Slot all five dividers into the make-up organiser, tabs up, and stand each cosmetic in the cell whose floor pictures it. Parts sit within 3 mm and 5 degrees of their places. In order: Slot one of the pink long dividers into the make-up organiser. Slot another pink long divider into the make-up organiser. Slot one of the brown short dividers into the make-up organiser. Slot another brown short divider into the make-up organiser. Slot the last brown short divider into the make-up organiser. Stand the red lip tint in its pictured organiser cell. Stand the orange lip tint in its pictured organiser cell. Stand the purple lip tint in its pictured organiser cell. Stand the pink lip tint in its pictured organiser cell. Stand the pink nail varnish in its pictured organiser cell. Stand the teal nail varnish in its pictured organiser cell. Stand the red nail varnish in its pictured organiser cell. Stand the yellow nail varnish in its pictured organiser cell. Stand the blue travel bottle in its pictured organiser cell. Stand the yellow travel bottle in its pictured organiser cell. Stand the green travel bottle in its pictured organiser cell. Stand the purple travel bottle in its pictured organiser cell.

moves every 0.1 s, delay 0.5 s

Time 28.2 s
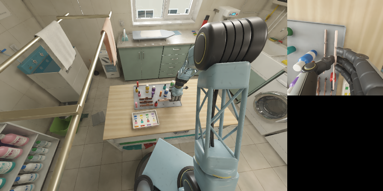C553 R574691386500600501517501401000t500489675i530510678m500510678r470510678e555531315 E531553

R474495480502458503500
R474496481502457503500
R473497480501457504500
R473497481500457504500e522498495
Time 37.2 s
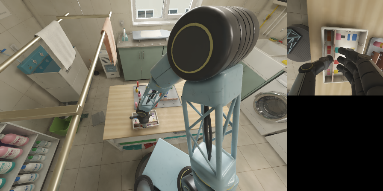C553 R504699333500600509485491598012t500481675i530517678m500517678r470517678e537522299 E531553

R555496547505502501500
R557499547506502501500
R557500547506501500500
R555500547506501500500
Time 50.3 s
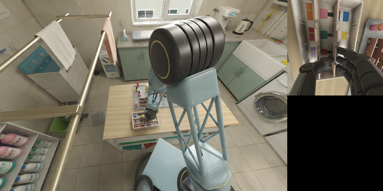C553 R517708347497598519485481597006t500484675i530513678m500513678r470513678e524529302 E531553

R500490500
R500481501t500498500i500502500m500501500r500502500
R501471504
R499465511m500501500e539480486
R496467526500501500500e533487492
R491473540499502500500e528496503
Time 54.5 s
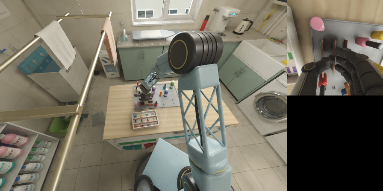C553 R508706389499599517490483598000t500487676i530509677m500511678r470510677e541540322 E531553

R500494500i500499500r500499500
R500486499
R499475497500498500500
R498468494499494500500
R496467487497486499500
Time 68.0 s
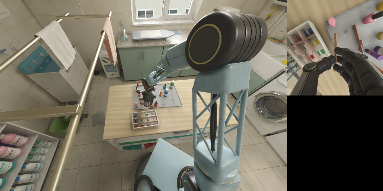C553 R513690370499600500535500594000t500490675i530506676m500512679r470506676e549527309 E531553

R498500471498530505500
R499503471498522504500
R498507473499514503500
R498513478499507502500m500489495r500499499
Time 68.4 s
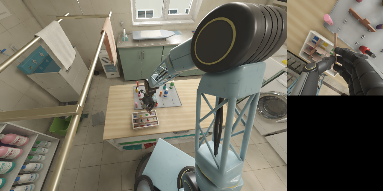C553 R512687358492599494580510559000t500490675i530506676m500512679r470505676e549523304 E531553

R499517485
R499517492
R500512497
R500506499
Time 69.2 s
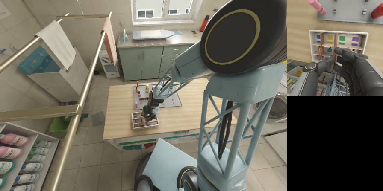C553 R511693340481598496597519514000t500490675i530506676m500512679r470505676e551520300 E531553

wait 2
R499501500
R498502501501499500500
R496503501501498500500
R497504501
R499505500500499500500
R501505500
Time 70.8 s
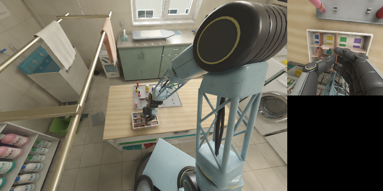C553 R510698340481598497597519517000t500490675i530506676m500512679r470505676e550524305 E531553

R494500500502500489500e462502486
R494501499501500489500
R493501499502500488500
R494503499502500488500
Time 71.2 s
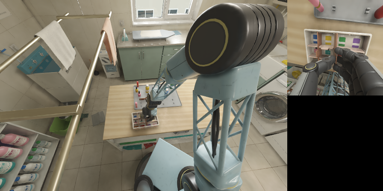C553 R510699340487599497598514517000t500490675i530506676m500512679r470505676e543523302 E531553

R493503499502500489500e460508485
R495504499502500491500e469509490
R497505500502500493500
R498505500501500496500
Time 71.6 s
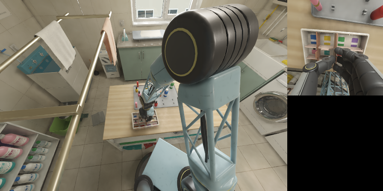C553 R509698340499600499598501517000t500490675i530506676m500512679r470505676e529524297 E531553

R499505500500500498500
R500505500
R500505500
R499505500
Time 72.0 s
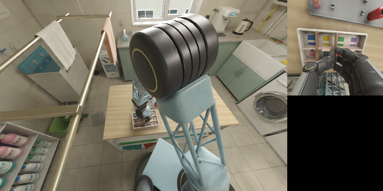C553 R507700339515599502597485517000t500490675i530506676m500512679r470505676e514527292 E531553

R500504500t500504498m500491496
Rt500501500m500497499
Rt500499500m500501500r500501500
Ri500501500
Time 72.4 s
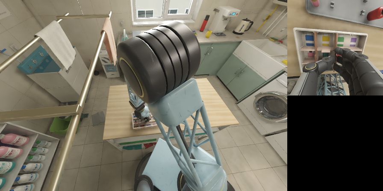C553 R506702339519598502597481517000t500490675i530506676m500512679r470505676e509529291 E531553

Rt500499500i500502500m500501500r500502500
Ri500502500
Rt500496499i500504500m500503499r500504500
Rt500495500i500506501m500503499r500507501
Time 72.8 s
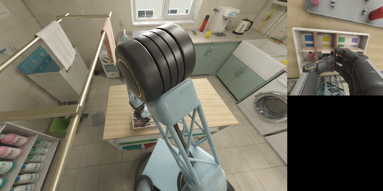C553 R506703339519598502597481517000t500489676i530506676m500512679r470505676e509530292 E531553

Rm500502499r500507501
Ri500504502
Rt500498500m500499500r500503501
Ri500502501
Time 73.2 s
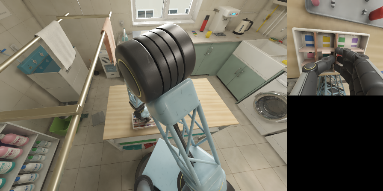C553 R506704339519598502597481517003t500488676i530508676m500514679r470507676e509530292 E531553

hold
hold
R500495500
R501488500t500499500i500502500m500501500r500502500
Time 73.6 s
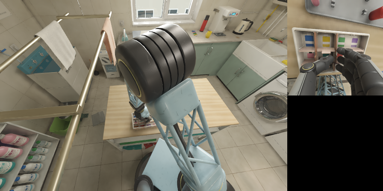C553 R506704339519598502597481517010t500484676i530513677m500516678r470513677e509530292 E531553

R501477502500499500500
R501470506500497500500t500499500i500501500
R502471516500491500500
R503477527500484501500
R504485535499475502500
R505490538499469502500
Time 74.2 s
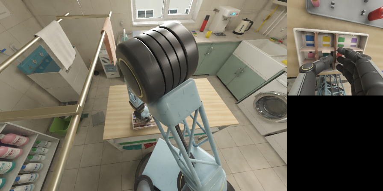C553 R506702339519598502597481517010t500482676i530516678m500516678r470515678e510528291 E531553

R505493538499466502500
R505495538499465502500
R505498538498465503500
R505499538498465503500
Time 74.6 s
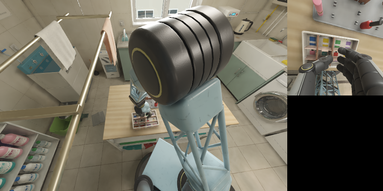C553 R507691345518598505594482529012t500481676i530517678m500516678r470516678e517523288 E531553

R505500538498465502500
R504500538498465501500
R505502538498466501500
R505503540498467501500
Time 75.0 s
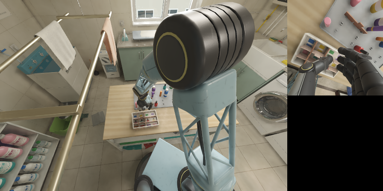C553 R508688359513599509576485563012t500481676i530517678m500517678r470516678e528523295 E531553

R505506539498473501500
R504509539499481501500
R503514532499490501500
R502518524500496500500e507521522
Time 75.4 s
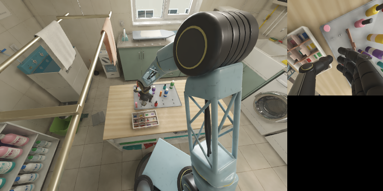C553 R509687374505599510537489592012t500481676i530517678m500517678r470516678e541527307 E531553

R501518513e502516516
R501515505e499510509
R500508501e497504503
Re498501500
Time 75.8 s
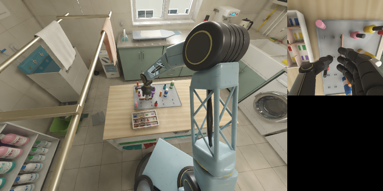C553 R511689390500600507496493600012t500481676i530517678m500517678r470516678e551535319 E531553

hold
R501500499
hold
hold
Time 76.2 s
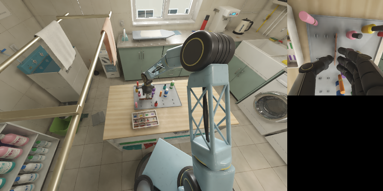C553 R512697398500600506490494599012t500481676i530517678m500517678r470517678e553542326 E531553

R500504501
R500510502
R500516502
R500519502
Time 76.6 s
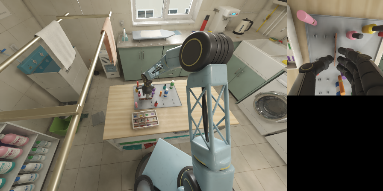C553 R512697399500600507491493599012t500481676i530517678m500517678r470517678e552543327 E531553

R500515501
R500510500
R501505500
hold
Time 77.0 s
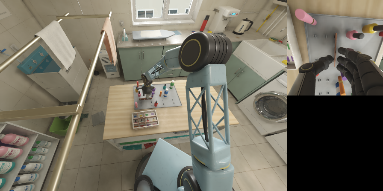C553 R512699399500600507491493599012t500481676i530517678m500517678r470517678e552544328 E531553

hold
Rt500502500i500498500m500498500r500499500
Rt500505500i500495500m500495500r500496500
Ri500495500m500495500
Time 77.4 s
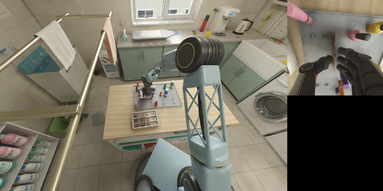C553 R512705400500600507491493599012t500481676i530517678m500517678r470517678e551547330 E531553

Rt500505500i500495500m500494500r500496500
Rt500505500i500495500m500494500r500495500
Rt500502500i500495500m500498500
Rt500499500m500500499r500495500
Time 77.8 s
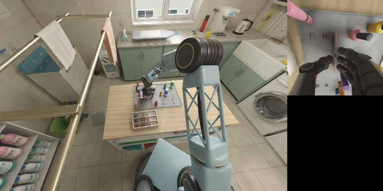C553 R512706400500600507491493599010t500482676i530516678m500516678r470516678e551548331 E531553

Rt500503498i500499499m500496498r500500499
Rt500507497i500498499m500494498r500499499
Rt500511496i500497498m500493498r500498499
Rr500498499
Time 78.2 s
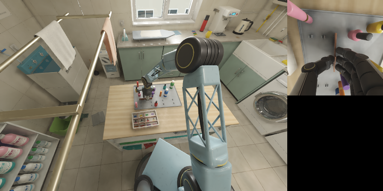C553 R512706400500600507491493599001t500487676i530510678m500511679r470511678e551548331 E531553

Ri500496498m500492497r500498499
hold
Rm500491496
Ri500498499
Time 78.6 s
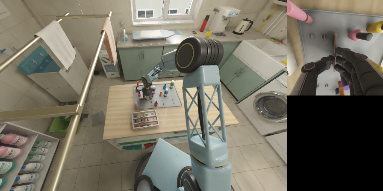C553 R512706400500600507491493599000t500487676i530508678m500511679r470508677e551548331 E531553

hold
R500497499
R500492499
R500482498500501500500
R501473495499503500500
R503469487498509500500
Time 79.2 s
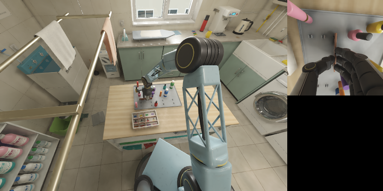C553 R512706400500600507491493599000t500489676i530507677m500511679r470507676e551548331 E531553

R504471479497516500500i500500501m500490496
R505476471496524501500
R506482466494531501500
R509488464493535502500
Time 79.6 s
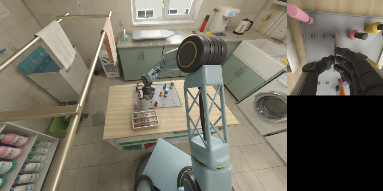C553 R512701399500600507492493599000t500489676i530506676m500511679r470507676e551546329 E531553

R509492462493536503500
R509494462494536503500
R508495461495536504500
R509497461495536504500
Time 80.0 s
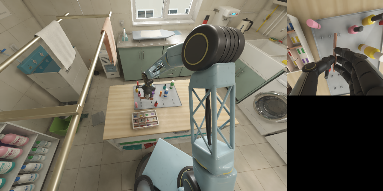C553 R513691392500600504512496599000t500489676i530506677m500511679r470507676e551536320 E531553

R509498461495536505500
R510499461496535506500
R509501461497532506500
R509503460498526505500
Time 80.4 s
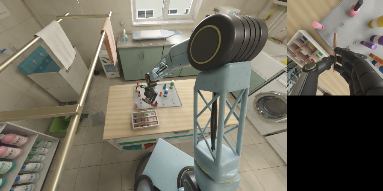C553 R517687375496600496563506578000t500489676i530506677m500511679r470507676e551529312 E531553

R508505461498519503500
R507510466499511502500
R505516474
R503519484
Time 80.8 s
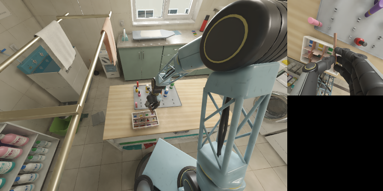C553 R520686359486599495591515538000t500489676i530506677m500511679r470507676e554522303 E531553

R501516493
R501509499
hold
hold
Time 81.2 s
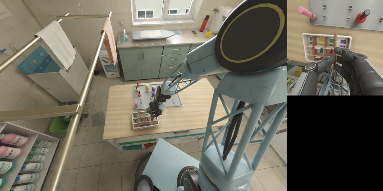C553 R523689345481598497597519515000t500489676i530506677m500511679r470507676e557518298 E531553

R500500500
hold
hold
Ri500501500m500489495
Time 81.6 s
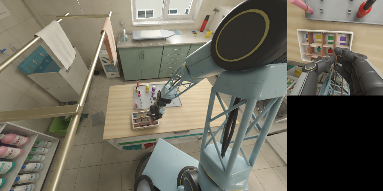C553 R524695342481598497597519515000t500489676i530506677m500511679r470507676e558521301 E531553

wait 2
R499501499
R498503499501501500500
R497504498
R498504499502500500500
R500505499
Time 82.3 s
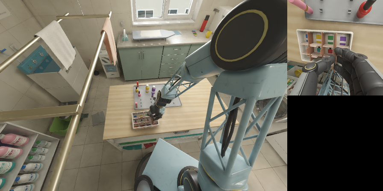C553 R524695342481598497597519515000t500489676i530506677m500511679r470507676e558521302 E531553

R501505500
R502504500
R503502500
R503502500500500499500
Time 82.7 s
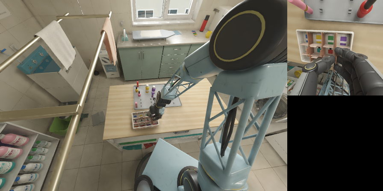C553 R523696341481598498597519514000t500489676i530506677m500511679r470507676e558521302 E531553

R501502500500500497500
R498501499500500494500
R497500499501500492500e468498492
R496500499502500491500
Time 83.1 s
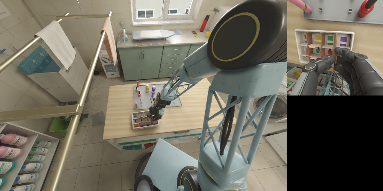C553 R523698341481598499597519515000t500489676i530506677m500511679r470507676e558522304 E531553

R496500500502500491500
R494500499501500491500e461500488
R494500499501500490500e462501489
R495500500502500490500e462503488
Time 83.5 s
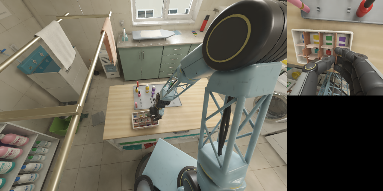C553 R524699341485599499598515515000t500489676i530506677m500511679r470507676e553522303 E531553

R494501499502500490500e460504488
R494503499502500489500e460507488
R494504499501500490500e463509491
R495505499501500492500t500509496i500501501m500488495e469509493
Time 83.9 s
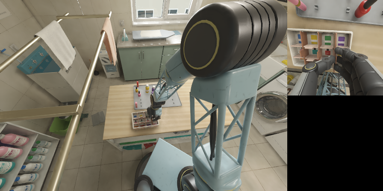C553 R523699341497600501599503515000t500489676i530507677m500511679r470507676e540522300 E531553

R497505499501500495500
R499506499501500497500
R500505500
R500504500500500499500
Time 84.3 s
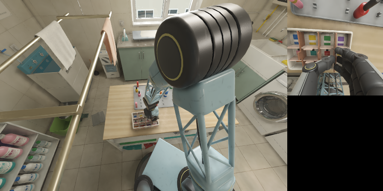C553 R521700341510599503598489515000t500489676i530507677m500511679r470507676e525524295 E531553

R500504500
R500504500
R500503500t500504498m500494497r500500501
Rt500499500m500499500r500499500
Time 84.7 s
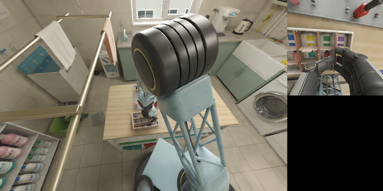C553 R520702341518598504597481515000t500489676i530507677m500511679r470507676e516527293 E531553

Rm500501500r500501500
Ri500501500
Rt500499500i500502500m500501500r500502500
Ri500502500r500502500
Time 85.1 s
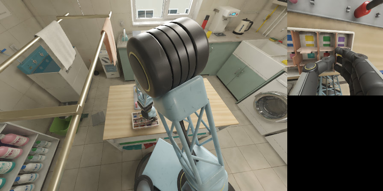C553 R520703341519598504597480515000t500489676i530507678m500511679r470507676e514528294 E531553

Rt500495500i500505500m500504499r500505500
Rt500496500r500503500
Ri500505500r500503501
Rm500501500r500503501
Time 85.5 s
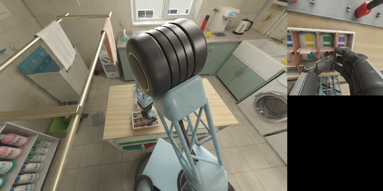C553 R520704341519598504597480515002t500487676i530507678m500513679r470507676e513529294 E531553

Rt500499500m500499500r500503501
Rr500503501
Ri500501500
hold
